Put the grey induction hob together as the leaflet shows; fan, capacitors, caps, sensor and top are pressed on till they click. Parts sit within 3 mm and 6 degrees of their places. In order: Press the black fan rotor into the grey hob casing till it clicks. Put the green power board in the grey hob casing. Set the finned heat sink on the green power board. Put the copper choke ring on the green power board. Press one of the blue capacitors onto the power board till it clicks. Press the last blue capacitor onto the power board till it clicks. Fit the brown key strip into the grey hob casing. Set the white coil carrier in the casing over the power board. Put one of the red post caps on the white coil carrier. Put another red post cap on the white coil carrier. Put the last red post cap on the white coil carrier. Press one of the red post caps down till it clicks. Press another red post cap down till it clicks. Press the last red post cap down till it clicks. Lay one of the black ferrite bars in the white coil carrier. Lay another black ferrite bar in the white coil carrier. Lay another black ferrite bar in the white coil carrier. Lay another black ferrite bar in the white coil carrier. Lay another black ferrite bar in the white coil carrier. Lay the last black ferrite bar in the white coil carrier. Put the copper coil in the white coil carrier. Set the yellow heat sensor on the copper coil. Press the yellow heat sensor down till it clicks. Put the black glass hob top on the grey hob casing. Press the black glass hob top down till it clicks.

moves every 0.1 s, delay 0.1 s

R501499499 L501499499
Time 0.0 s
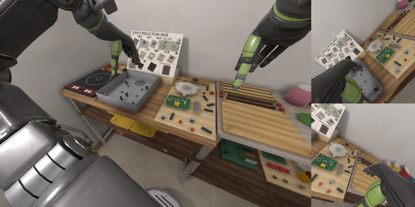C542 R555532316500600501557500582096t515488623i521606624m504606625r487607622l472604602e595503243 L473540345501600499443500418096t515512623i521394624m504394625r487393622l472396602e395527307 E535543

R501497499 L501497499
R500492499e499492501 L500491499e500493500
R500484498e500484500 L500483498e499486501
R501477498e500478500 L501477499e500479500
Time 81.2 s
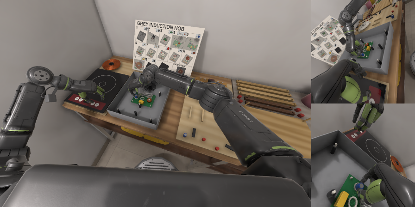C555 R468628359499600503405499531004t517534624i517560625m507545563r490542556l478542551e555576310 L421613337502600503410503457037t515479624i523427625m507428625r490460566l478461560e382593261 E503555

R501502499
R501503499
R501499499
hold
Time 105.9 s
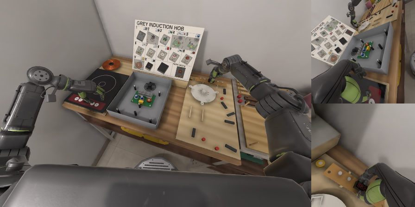C555 R600627395498600496532505595017t515530625i524562626m506562625r490540566l479539560e600570297 L421613337502600503410503457037t515479624i523427625m507428625r490460566l478461560e381593261 E503555

R500488499r500500497l501500497
R501476499t503529488i497484494m499485493r500500497
R501463499l501501497
R500456499r500500497e505479501
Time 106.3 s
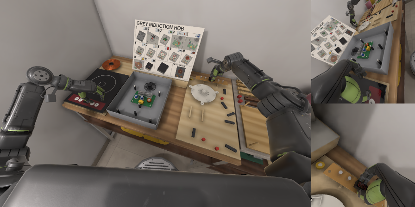C555 R600623395498600496532505595014t515533624i524562625m506562625r490540562l479539556e601569297 L421613337502600503410503457037t515479624i523427625m507428625r490460566l478461560e381593261 E503555

R500457499
R500464499r500500497l500500498
R500479499
R500492499
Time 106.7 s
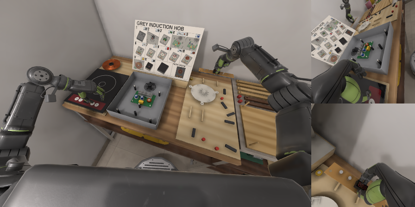C555 R600604395498600496532504595014t515533624i523562625m505562625r491540559l479540553e603560297 L421613337502600503410503457037t515479624i523427625m507428625r490460566l478461560e381593261 E503555

Rr499501498l500501499
hold
hold
Rr500502499l500501499
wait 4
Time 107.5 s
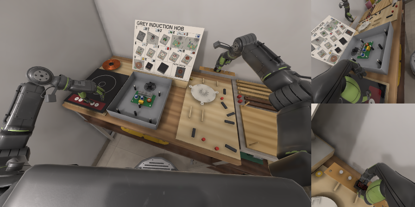C555 R600604395498600496532505595014t515533624i523562625m505562625r490542556l478542551e603560297 L421613337502600503410503457037t515479624i523427625m507428625r490460566l478461560e381593261 E503555

L501499499 B500501500
L502499498 B500503499
L503499498 B499504498
L503499498500499500500 B499506497
R499498498 L504499497 B499507497
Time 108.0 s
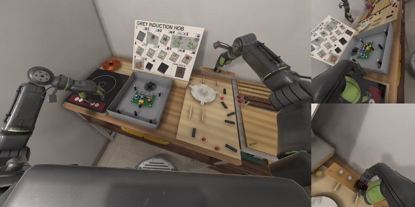C555 R600604395498600496532505595014t515533624i523562625m505562625r490542556l478542551e603560297 L421613337502600503410503457037t515479624i523427625m507428625r490460566l478461560e381593261 E503555

L505499497 B499508496
L506500497500499500500 B499509496
L507499497 B499511495
L507499497500499500500 B499512495
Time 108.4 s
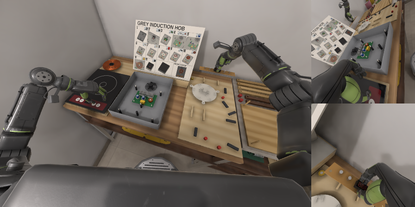C555 R600604395498600496532505595014t515533624i523562625m505562625r490542556l478542551e603560297 L424613336502600503410503456037t515479624i523427625m507428625r490460566l478461560e382594261 E503555

L507499497 B499512495
L508499497500499500500 B499513494
L510499497500498500500 B498514494
L510499497 B498515493
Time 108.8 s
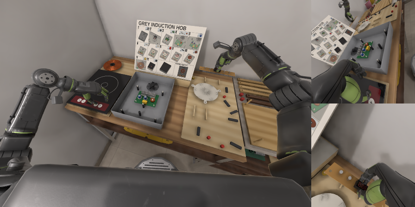C555 R600604395498600496532505595014t515533624i523562625m505562625r490542556l478542551e602560297 L428613335502600503411503454037t515479624i523427625m507428625r490460566l478461560e382595261 E503555

L509499496500499500500 B498515493
L510499496500499500500 B499516493
Rt502529488r500501500 L511499496500498500500 B499517493
L511499497501498499500 B498517492
